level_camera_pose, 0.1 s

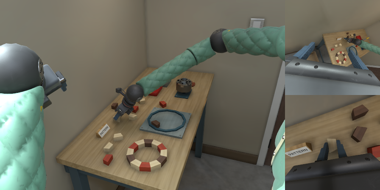R -173 691 1051, -52 81 27, 46 0 89, 27. L -268 268 497, -24 66 71, 77 -31 55, 110. Base. Camera 1539, -2 47 88, 100 5 0
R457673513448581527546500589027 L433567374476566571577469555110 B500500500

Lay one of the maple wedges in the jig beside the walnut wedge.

R457671513448581527547500589000
